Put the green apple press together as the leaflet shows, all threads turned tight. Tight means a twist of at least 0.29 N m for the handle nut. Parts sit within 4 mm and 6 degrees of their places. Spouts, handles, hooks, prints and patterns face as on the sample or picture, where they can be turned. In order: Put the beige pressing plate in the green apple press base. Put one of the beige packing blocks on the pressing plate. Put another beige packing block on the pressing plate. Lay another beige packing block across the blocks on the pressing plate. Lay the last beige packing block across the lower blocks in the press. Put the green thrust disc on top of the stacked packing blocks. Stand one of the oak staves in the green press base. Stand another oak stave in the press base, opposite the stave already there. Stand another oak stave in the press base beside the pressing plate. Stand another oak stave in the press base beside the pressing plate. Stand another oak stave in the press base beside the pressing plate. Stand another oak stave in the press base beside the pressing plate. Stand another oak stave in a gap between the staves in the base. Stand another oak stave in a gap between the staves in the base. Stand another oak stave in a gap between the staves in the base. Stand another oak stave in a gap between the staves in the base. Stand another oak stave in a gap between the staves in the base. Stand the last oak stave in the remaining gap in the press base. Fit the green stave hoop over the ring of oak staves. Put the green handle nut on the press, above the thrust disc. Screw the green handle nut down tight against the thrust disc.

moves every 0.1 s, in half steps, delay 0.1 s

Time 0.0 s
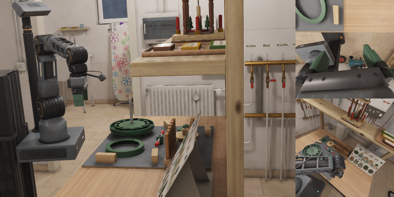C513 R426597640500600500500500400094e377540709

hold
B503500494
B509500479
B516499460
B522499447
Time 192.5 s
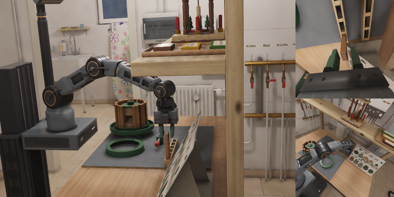C513 R514635634501600500598499481032e443565676

hold
hold
hold
hold
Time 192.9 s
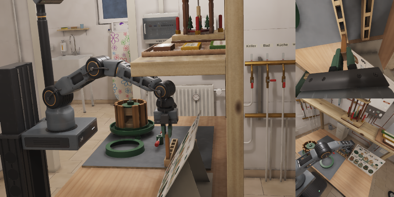C513 R514635634501600500598499481013e443565676

R500498500
R500484500
R500468500
R500452500500498500500
R500442500500494500500
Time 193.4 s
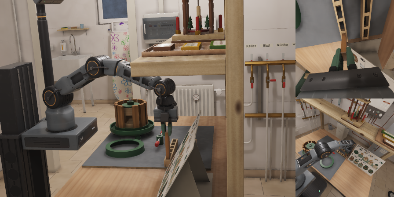C513 R514632634501600500598499481013e442564676

R496436508500482500500
R491436518500472500500
R482448534500466500500
R474464547500462500500
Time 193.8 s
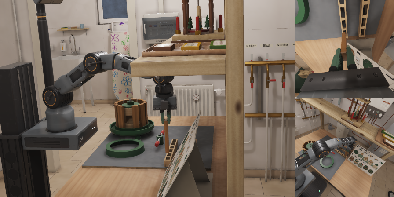C513 R513620636501600500600499493013e440559678

R467482562500462500500
R462494573501464502500
R458500580501464502500
R456502581500462500500
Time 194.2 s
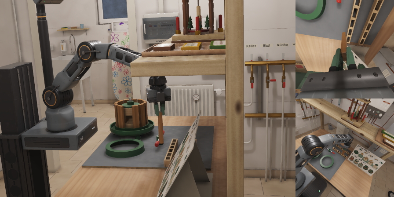C513 R506615649501600500598499520013e432547686

R456502581500462500500
R456502581503464501500
R459504582503464501500
R457504583500462500500
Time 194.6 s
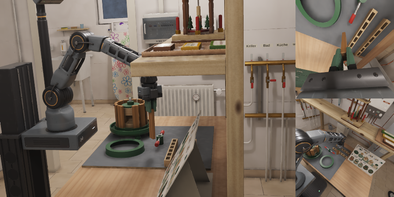C513 R497616666501600500589499546013e423537695

R456502581500464500500
R456502581500464500500
R458504580501462502500
R457504583501462502500
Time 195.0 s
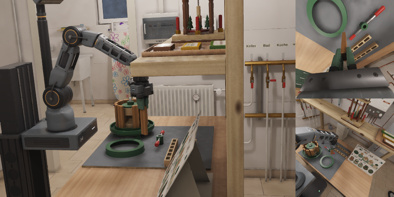C513 R488616681501600500575499566013e413531703

R457502583502464499500
R456502581502464499500
R456504581500462500500
R459504582500462500500
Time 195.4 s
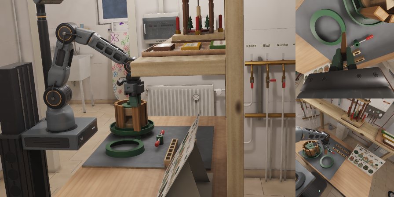C513 R477617701501600500551499586013e404527709

R460502580501464502500
R460502573501468502500
R470502555503476501500
R483502536502484499500
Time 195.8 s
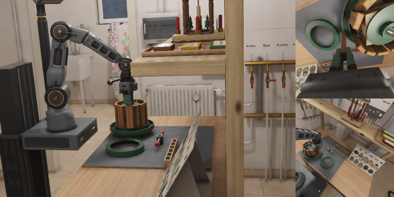C513 R468618717501600500527500596013e396525712

R493500517500492500500
hold
hold
hold
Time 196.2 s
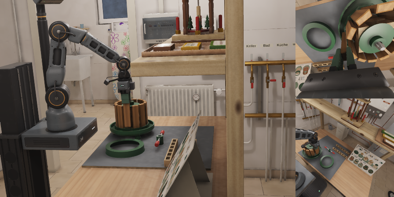C513 R466619722501600500519500598013e394525713

R500500500
R501500502
R501502510502502499500
R502504518
R500512519
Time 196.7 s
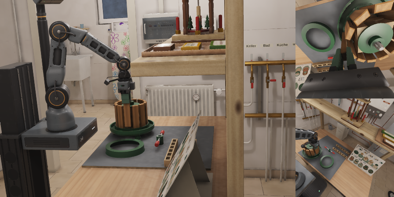C513 R466619724501600501520499598013e394525713

R499518511
R499522504
R501522502
R500522500
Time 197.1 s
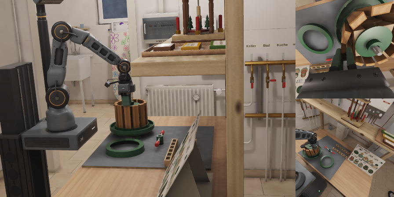C513 R466623726501600501520499598013e397525714

R502520499
R500518500
R500516500
hold
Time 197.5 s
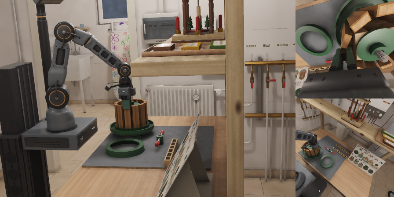C513 R466627726501600501520499598013e400526714

R500506500
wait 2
R500506500500502500510
R500506500500502500508
hold
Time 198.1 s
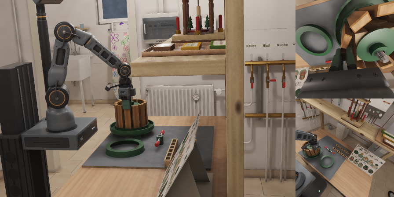C513 R466627726501600501521499598013e400526714

hold
hold
hold
R500492500
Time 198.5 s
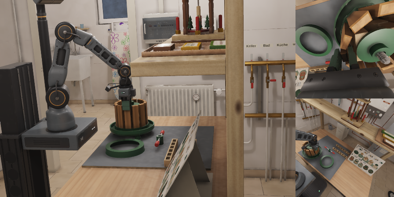C513 R466628726501600501521499598021e400526714

R500478500
R503466497500504500500
R508460493500510500500
R521468482500518500523
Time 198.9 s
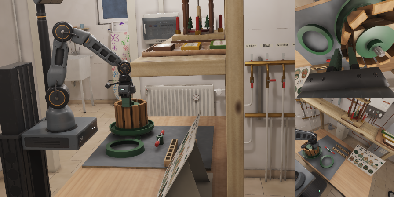C513 R466623725501600501523499597021e398526714

R541484467500526500500
R554500454500530500500
R558510448501532502500
R544526449498534501500
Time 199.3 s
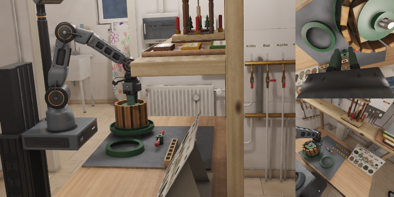C513 R476620718501600501541499591027e402526713

R524550454498534501500
R510568456500534500500
R504578456500536500500
R501580455498536501500
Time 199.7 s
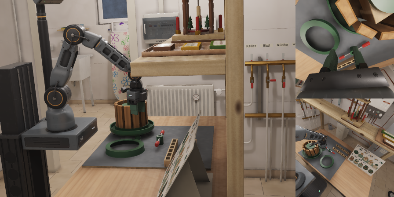C513 R481631708500600501563499578044e413530710

R499580456498534501500
R500578458499534498500
R499576460499534498500
R499564466500528500500
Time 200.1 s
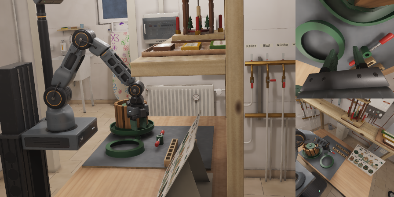C513 R481648699500600501581499559044e423535706

R500544477498518501500
R502524487498510501500
R501508496
hold
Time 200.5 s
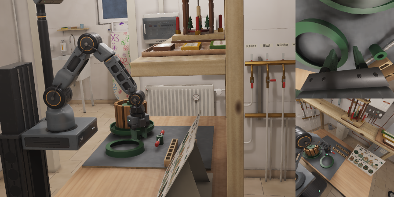C513 R481657694500600500587500549044e430540703

hold
hold
R501514496
R502528493
R502534493
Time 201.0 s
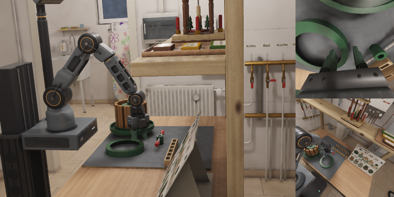C513 R481658694500600500587500549044e431541703

R499532498
R498520501
hold
R500500500
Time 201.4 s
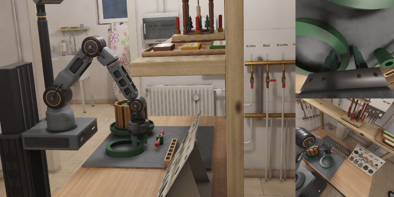C513 R481664693500600500587500549044e435544701

R500500500499502498471
hold
R500500500500500500500
hold
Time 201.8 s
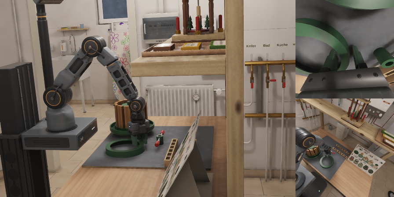C513 R481664693501600500588500548038e435544701

hold
hold
R500498500
R500486500500502500500
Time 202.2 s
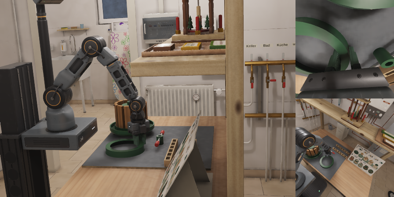C513 R481664693501600500588499548026e435544701

R500468500500504500500
R499438498501512502500
R499412498499520503500
R500398500499524503500
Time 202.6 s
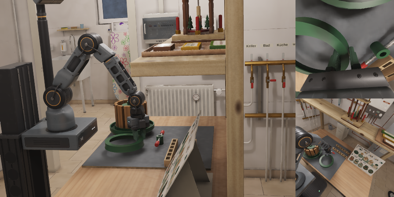C513 R481655693501600501591499542026e431541702

R500394500499526503500
R500394500499526503500
R501394502499526503500
R502396512500526500500
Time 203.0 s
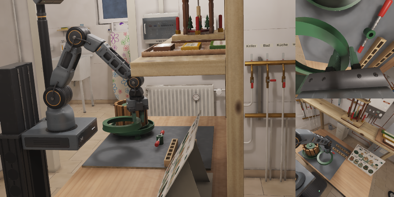C513 R481633693501600500597499524026e417532705

R507402525500528500500
R511414549501530502500
R512432570499530503500
R516452588499530503500
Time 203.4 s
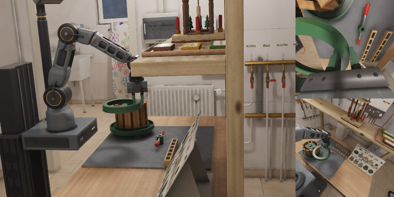C513 R483614701501600500600499502026e407528708

R516468596501528502500
R518490602501528502500
R518508600501526502500
R518526593501526502500
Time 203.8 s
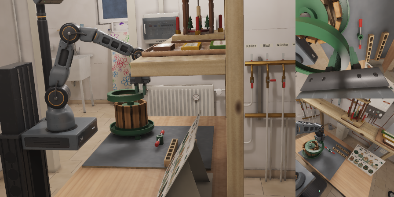C513 R486609721501600499598499479026e407528713

R513536580503524501500
R510534558503516501500
R506522536501508502500
R503512516501504504500
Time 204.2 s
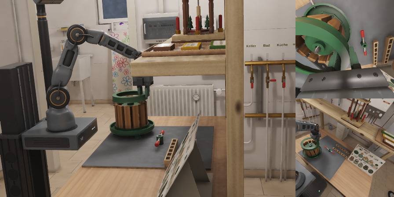C513 R488615736501600500594499465026e413530718

hold
hold
hold
R496504499
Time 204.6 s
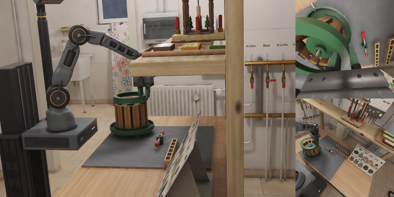C513 R489616738501600500593499464026e415531719

R494512500
R494516500
R496518501
R498520501
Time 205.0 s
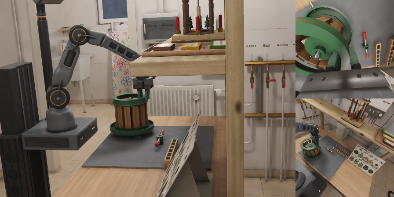C513 R488620738501600500593499464026e415531719

R500520500
R498518501
R498518501
R497516499
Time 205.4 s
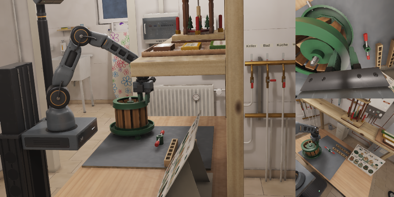C513 R488624738501600500593499464026e417532720

R499512498
hold
R498502501
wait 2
R500506500500500500510
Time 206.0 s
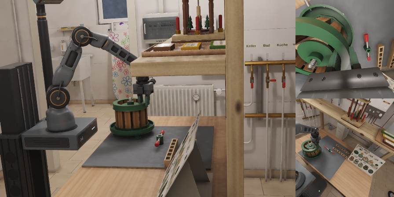C513 R488626738501600500593499464026e418533720

R500506500500500500509
hold
hold
hold
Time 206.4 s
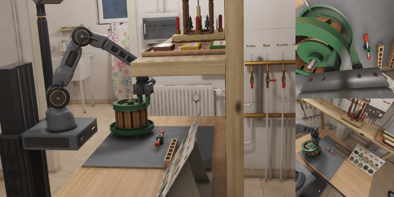C513 R488627738501600500593499464034e418533720

hold
R500490500
R500476500
R502464495
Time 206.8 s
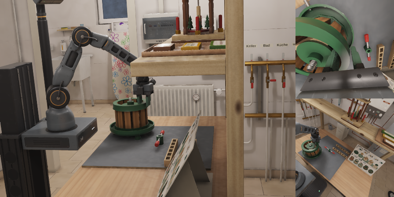C513 R488626738501600500593499464035e418533720

R506460487500498500500
R516470467501496502522
R528486441501494502500
R540502419500492500500
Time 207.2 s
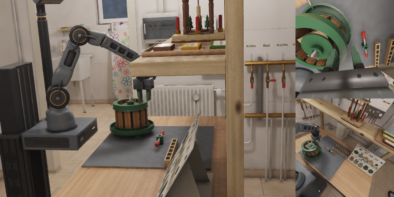C513 R489619735501600500594499465035e416532718

R544514408500492500500
R543530411500492500500
R539556423500492500500
R531578436500490500500
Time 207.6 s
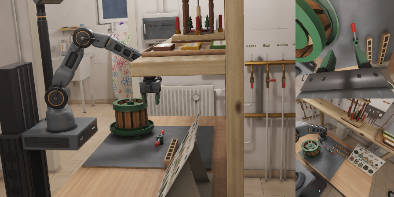C513 R498622717500600500596500471057e423535713

R523592450498490501500
R518596460498492501500
R517598464500492500500
R515582469500494500500
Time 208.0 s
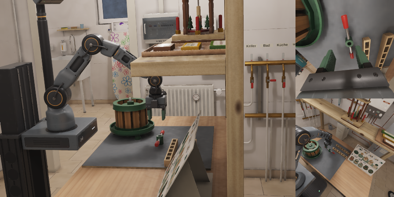C513 R504640705499600500597501477057e435543708

R507556478500496500500
R504532488499496498500
hold
hold
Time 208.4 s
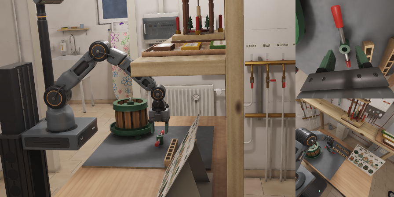C513 R506653700499600500598501481057e442550705

hold
hold
R498512501
R498526501499502498500
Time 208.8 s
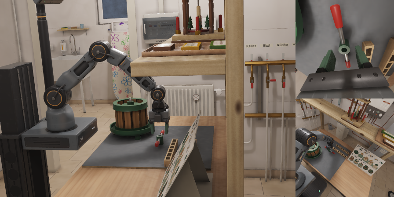C513 R507653700500600500598500481057e442550705

R498536501
R498540501
R500538500
R500532500
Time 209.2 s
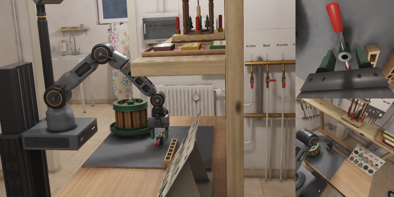C513 R506661700500600500598500480057e444553705

R500516500
hold
hold
R500500500500500500467
hold
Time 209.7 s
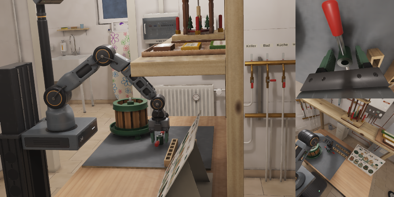C513 R506664700500600500598500480057e446556705

hold
hold
hold
hold
hold
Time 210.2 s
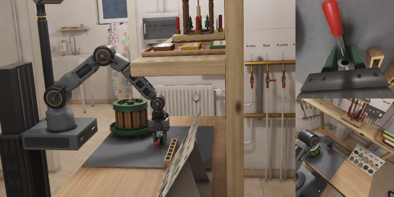C513 R506664700500600500598500480034e446556705

hold
R500498500
R500486500
R500466500502498499500
R500436500502494499500
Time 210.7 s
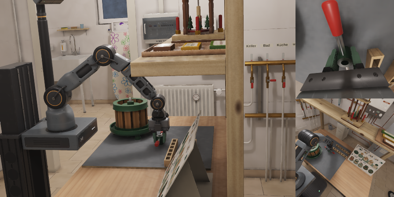C513 R506664700500600500598500480034e446555705

R502410499500490500500
R500396500500486500500
R499394504500486500500
R493398515500486500500
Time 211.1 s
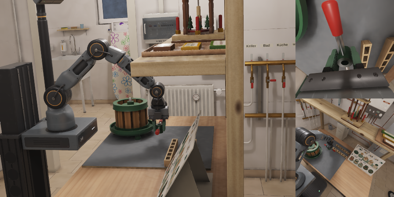C513 R506647700501600500599500487034e438547706

R487402530500484500500
R477412548500484500500
R467424564500484500500
R461444577500484500500
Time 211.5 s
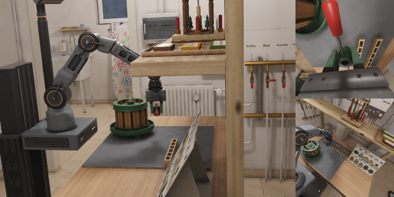C513 R503626706501600500600499499034e428538709

R458456587500486500500
R457462589500486500500
R455464590500486500500
R456468587503488501500
